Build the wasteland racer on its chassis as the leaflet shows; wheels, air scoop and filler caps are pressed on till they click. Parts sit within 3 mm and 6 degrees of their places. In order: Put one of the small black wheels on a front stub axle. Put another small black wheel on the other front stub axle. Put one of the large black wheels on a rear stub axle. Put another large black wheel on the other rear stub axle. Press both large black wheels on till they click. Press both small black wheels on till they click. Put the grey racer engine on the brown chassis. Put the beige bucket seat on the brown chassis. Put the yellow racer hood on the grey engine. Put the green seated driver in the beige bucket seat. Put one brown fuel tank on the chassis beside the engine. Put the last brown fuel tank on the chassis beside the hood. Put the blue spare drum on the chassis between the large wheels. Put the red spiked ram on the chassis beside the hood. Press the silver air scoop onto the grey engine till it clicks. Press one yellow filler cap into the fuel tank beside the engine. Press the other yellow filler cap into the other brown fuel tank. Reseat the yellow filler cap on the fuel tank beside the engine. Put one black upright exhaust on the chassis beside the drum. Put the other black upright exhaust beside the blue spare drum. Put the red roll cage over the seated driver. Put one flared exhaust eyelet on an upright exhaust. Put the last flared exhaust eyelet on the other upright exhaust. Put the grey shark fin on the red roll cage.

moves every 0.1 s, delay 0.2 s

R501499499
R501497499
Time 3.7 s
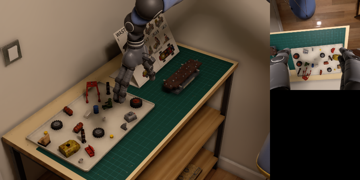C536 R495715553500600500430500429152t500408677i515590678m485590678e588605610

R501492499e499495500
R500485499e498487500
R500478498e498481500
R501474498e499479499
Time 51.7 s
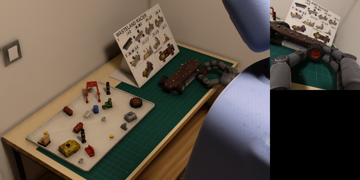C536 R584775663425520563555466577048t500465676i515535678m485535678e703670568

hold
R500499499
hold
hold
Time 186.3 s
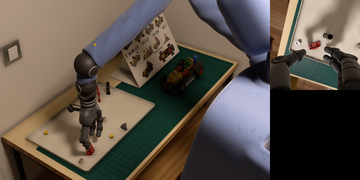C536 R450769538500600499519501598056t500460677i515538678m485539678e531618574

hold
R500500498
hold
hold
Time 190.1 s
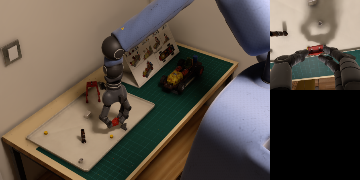C536 R475767567499600500578501562037t500469676i515535679m485522676e563620592

R538490542501533499500e547502512
R537490542501533500500e546504510
R538491543500533500500e545506508
R538492543500532499500
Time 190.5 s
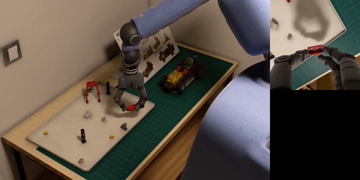C536 R492763586499600500599501517037t500469676i515535679m485522676e585621598

R538493543501532499500
R538493544501531500500
R538495543501530500500e538506502
R538496543500528499500
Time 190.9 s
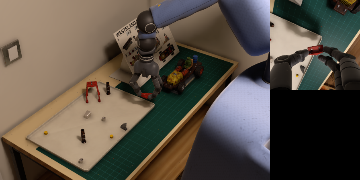C536 R509761605500600500595500469037t500469676i515535679m485522676e605623601

R536498540500524499500
R532502535501520500500
R522506524501512500500
R512509513t500509498i500485496
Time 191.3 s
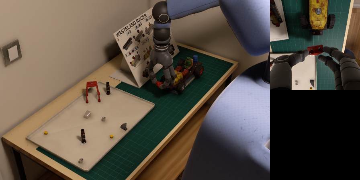C536 R527760625500600499572500431037t500469676i515535679m485522676e624627601

R504506505t500508498i500486496m500501500
R501502500t500504499i500489497m500504501
Rt500504499
Ri500490498m500504501
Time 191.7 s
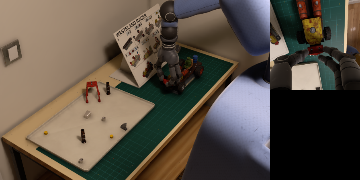C536 R532763631500600500567500426037t500468677i515535679m485522676e626629601

hold
Rt500507499i500490498m500501500
Rt500508498i500489497m500499499
Rt500509497i500488497m500497499
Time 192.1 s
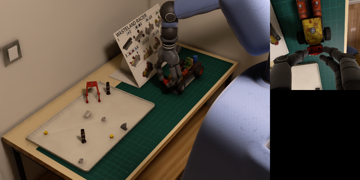C536 R532763631500600500567500426041t500467677i515534678m485526677e626629601

Rt500510497i500487497m500497499
Rt500511497i500486497m500497500
R500499499500501500500t500511497i500485496m500497499
R500501498501502499500
R500503498501503498500t500509498i500486497m500501500
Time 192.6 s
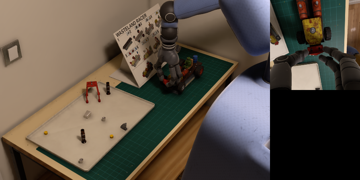C536 R532763631500600500567500426038t500468676i515534678m485522676e626629601

R500502498t500505499i500489498m500504501
R500501499i500490498
R500502499t500506499i500489498m500502501e494502501
R500503499t500508498i500488497
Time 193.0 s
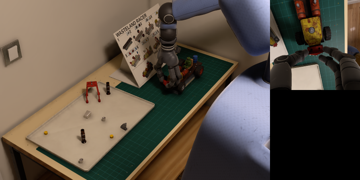C536 R532765631502600501565500424039t500468677i515534679m485524676e625630602

R500503499t500509498i500487497m500498500
R500503499t500511497i500486496m500497499
R500502498t500512497i500485496m500496499
R500500498t500508498i500488497m500501500
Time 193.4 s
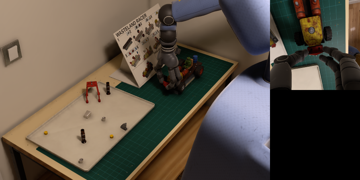C536 R532767631502600501565500424039t500468677i515534678m485524677e624630602

Rt500504499i500490498m500504501
hold
hold
Rt500507499m500500501
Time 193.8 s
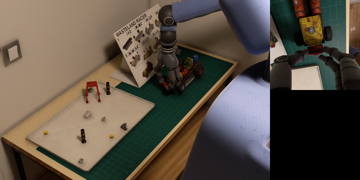C536 R532767631502600501565500424040t500467677i515534678m485525677e624631602

Rt500506499i500492498m500499500
Rt500502500i500497500m500499500
R500498499t500499500i500501500m500501500
Rt500497500i500502500m500503500
Rt500496500i500503500m500504500
R500498498t500495500i500504500m500505500
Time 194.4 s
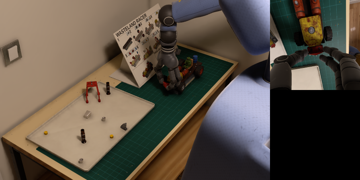C536 R532767631502600501565500424042t500466677i515535679m485526677e624631602

R500496498t500495499i500505499m500510500
R500488498i500502500
R499481498m500507501
R499485498i500499500
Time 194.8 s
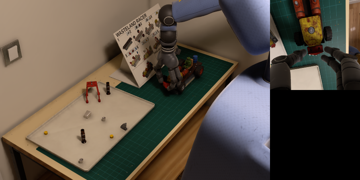C536 R532766631502600501565500424055t500460676i515540678m485535677e624630602

hold
R500499499
hold
hold
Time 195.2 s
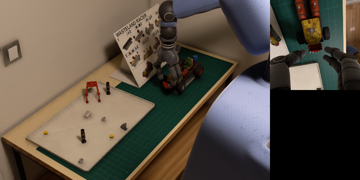C536 R532762631501600501565500424057t500459676i515539678m485538678e625628601

hold
R493492495500499500500t500508501i500491500m500491500
R483487492500496500500t500511501i500488500m500488500
R469489486500493500500t500512500i500488500m500487500e471493500
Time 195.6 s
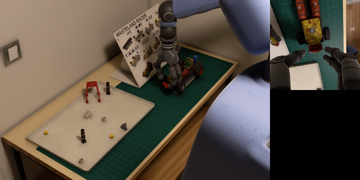C536 R531762630501600501565500424054t500461676i515538678m485537678e624628601

R457494482500490500500t500503499i500498499m500497499
R450497479500489500500t500512497i500491498m500491498
R448499479500488500500t500503499i500497499m500497499
R448502478500488500500t500512497i500490498m500490498
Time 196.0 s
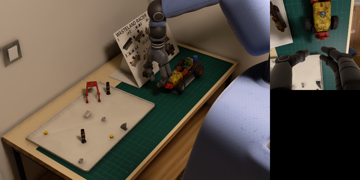C536 R514759624501600501575499434033t500471676i515528677m485526678e609625601

R449503477500488501500t500499501i500500501m500501501e449502495
R448503478500489501500t500504499i500497499m500497499e452504494
R448503478500489501500t500496502i500503501m500504501e451506492
R448506478500488501500i500502501e450508490
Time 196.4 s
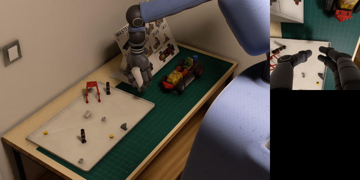C536 R495760617501600500584499446021t500478675i515522677m485521677e594626600

R448506478500488501500
R448506478501489501500t500498501i500501501
R448507478501489501500
R449509478500489501500
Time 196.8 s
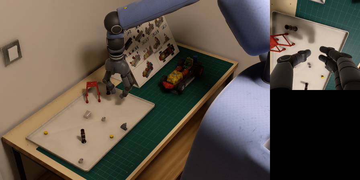C536 R473763608501600500592499461026t500476676i515524678m485523677e572627596

R450509479500490501500
R453511480500492501500e454513479
R458512481500494501500
R471512487501496501500
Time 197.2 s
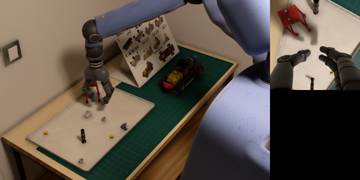C536 R448769599500600500597500477027t500475677i515524678m485524677e546633587

R484511493
R494508497
hold
hold
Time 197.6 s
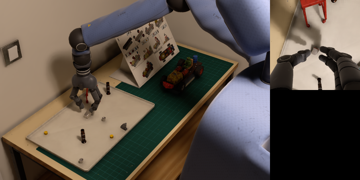C536 R440773596500600500598500480027t500475677i515524678m485524677e538636583

R500498498
hold
hold
hold
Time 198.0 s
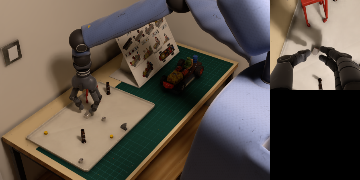C536 R440774595499600500598501480027t500475677i515524678m485524677e538637582

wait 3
R501499499
hold
hold
R500498499
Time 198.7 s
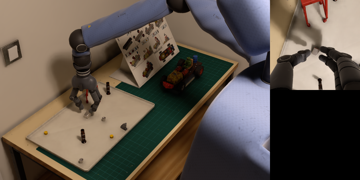C536 R440774596499600500598501480027t500475677i515524678m485524677e538637583

R500499499
R500503498
R500507498
R500508498
R500508499
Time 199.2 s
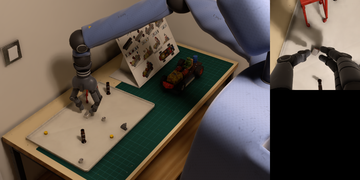C536 R440775596499600500598501480027t500475677i515524678m485524677e538638583

R501508499
R501507499
R500503498
R500500498
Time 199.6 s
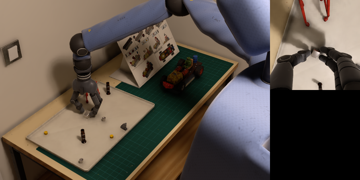C536 R440779596500600500598501480027t500475677i515524678m485524677e537640582

hold
hold
R500499499t500504500i500496500m500497501
Rt500505500i500495500m500496501
Rt500505500i500495500
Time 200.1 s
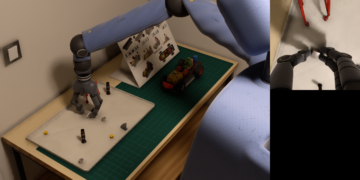C536 R440780596499600500598501480027t500475677i515524678m485524678e537641583

R500499498t500505500i500495500m500494500
Rt500505500i500495500m500494500
Rt500501500i500495500m500499500
Ri500495500
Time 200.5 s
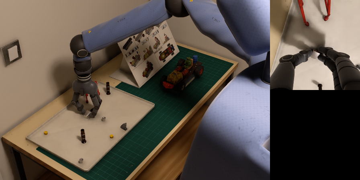C536 R440780596499600500598501480016t500480677i515518678m485520679e537641583

Rt500499499i500495500
Ri500495500m500499499
Ri500495500
Rt500501500i500499500m500498499
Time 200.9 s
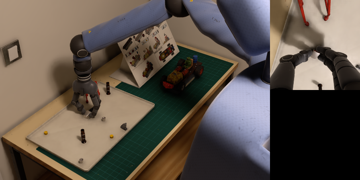C536 R440780596499600500598501480014t500480677i515512678m485520679e537641583

R500497499t500509497i500495497m500492497
R502492500500503500500t500518493i500489494m500486495
R507487502500507500500t500523489i500485492m500481492
R517484507500516500500t500521490i500488494m500480492
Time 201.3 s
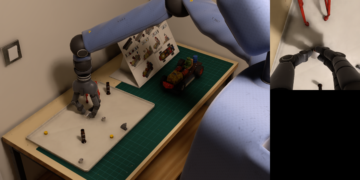C536 R440779596499600500598501479008t500482676i515507676m485519678e538641583

R526484511500526500500t500518492i500492497m500481493
R534484515500534500500t500514494i500495498m500483494
R539484516499538500500t500516493i500494498m500481493
R541484518499541499500t500518492i500492496m500479492e539504518
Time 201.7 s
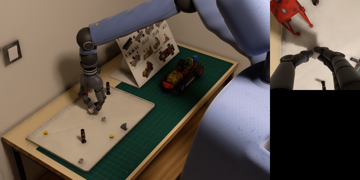C536 R448774599499600501588501452006t500484675i515505675m485519678e546639587

R540485518499541499500t500519491i500491496e539503516
R540486517500541499500m500478491e540505515
R541487518500541499500e541506514
R541487518499541499500e540505512
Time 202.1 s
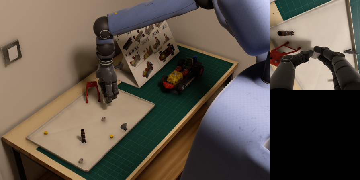C536 R468767608499600500539501408006t500484675i515505675m485519678e569640597

R541487519499541500500e535491508
R542487518500541499500e537491507
R542487518500541499500e539499507
R542488519500541499500e537494505
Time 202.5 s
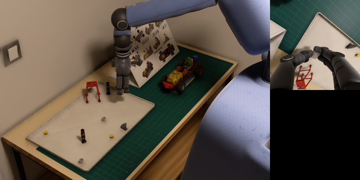C536 R484763616499600500487500401006t500484675i515504675m485519678e583639601

R543488520500541500500e535489503
R543488519500541500500e538496503
R544489519499541499500e538500502
R545490520499540499500e534494500
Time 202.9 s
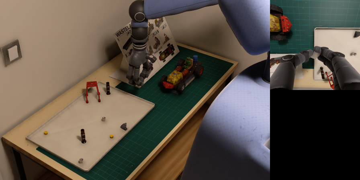C536 R502758624500600500433500426006t500484675i515504675m485519678e600635603

R545490520500540499500e535494499
R546489520500541499500e537501499
R547491521500540499500e539505498
R546494520500535500500i500492497e533495496
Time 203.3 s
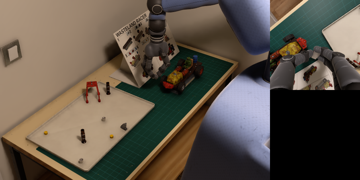C536 R521754633500600500403500477006t500484675i515504675m485519678e617632603

R541497518500528500500e526494496
R528500512500517499500e516501498
R516505506500507499500e507507500
R506504502e503504500
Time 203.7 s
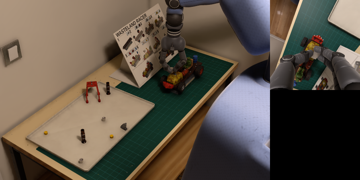C536 R540753641500600499403500524006t500484675i515505676m485519678e633631601

R502501500t500514494i500496499m500481493
Rt500513495i500498499m500483493
R500498498501500500500
hold
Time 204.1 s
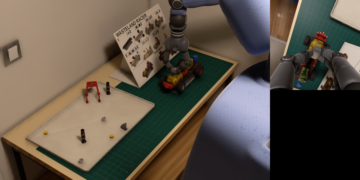C536 R543755643501600499404501527006t500484675i515505676m485519678e636632600

hold
hold
hold
hold
R499498498
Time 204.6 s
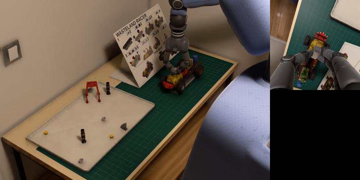C536 R543755643501600500404501527006t500483676i515505676m485519678e636632600

hold
R499498498
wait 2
R500499497502498501500
R501500496504496501500
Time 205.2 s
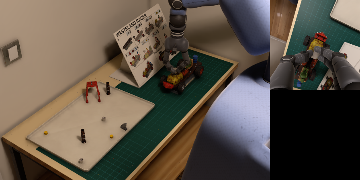C536 R542755642501600500404501527006t500483676i515505676m485519678e636632600

R501501497504497501500
R500501498
R499503498
R499504498
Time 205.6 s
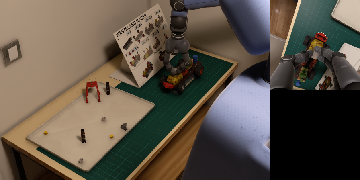C536 R543756642499600504403498524006t500483676i515505676m485519678e638632600

R500504498
R500503498
R500501498
Rt500514494m500481493
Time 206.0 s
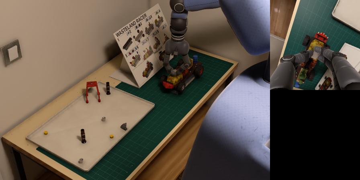C536 R543757642499600504403498524006t500483676i515505676m485519678e638633600

Rt500516493i500495499m500480492
Rt500519492i500494498m500478491
Rt500520491i500493497m500477490
Ri500493497
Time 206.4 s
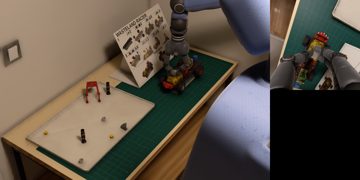C536 R543758642499600504403498524006t500483675i515505676m485519678e638634600

R500501499t500521491i500492497m500476490
Rt500521490
R500503498m500475489
R500505498
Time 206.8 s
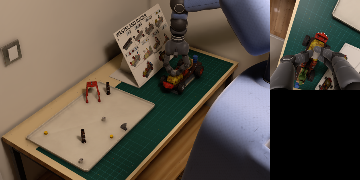C536 R543758642499600504403498524005t500484675i515504676m485519678e638634600

R500506498t500521490
R500507499
R500507499
R500507499i500488493m500479492
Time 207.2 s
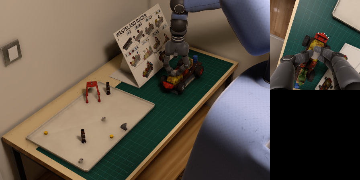C536 R542758642499600505403498524005t500484675i515504676m485519678e638634600

hold
R500503499
R501499499
R500499499
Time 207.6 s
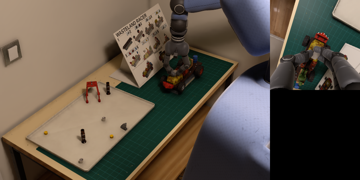C536 R543759642499600505403498524005t500484675i515503675m485519678e638634600

hold
hold
R500499498t500517493i500492496m500484494
Rt500506498i500497499m500494499
Rt500499500i500501500m500501500
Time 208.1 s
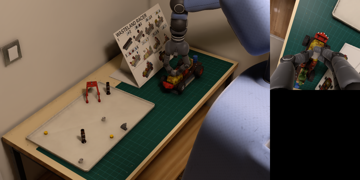C536 R543758642499600504403498524005t500484675i515503675m485519678e638634600

Rt500498500i500502500m500502500
Rt500497500i500503500m500503500
R499497498t500496500i500504500m500504500
R496490494t500492500i500518501m500506499
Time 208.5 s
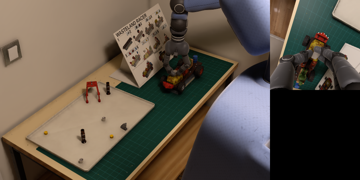C536 R543758642499600504403498524010t500481676i515505675m485522678e638634600

R492483488t500494500i500520502m500504499
R481485475500501500500t500497501i500514502m500499500e487492501
R471491464e477496503
R464497457499501499500i500501501e471499504
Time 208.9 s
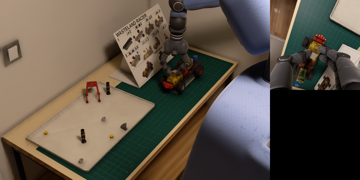C536 R540754639499600504403498524027t500474676i515521677m485526678e638633600

R463501456498502499500m500499500e469501504
R462502456e467504504
R462503456499502500500e466504503
R463505456e464505502
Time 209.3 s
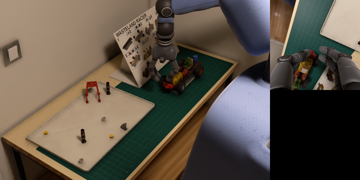C536 R525754622500600503404499526027t500475677i515524678m485524678e627631601

R462506455499501500500e464508502
R462507456499501500500e462508501
R463509456499502500500e459507499
R463509456e460509498
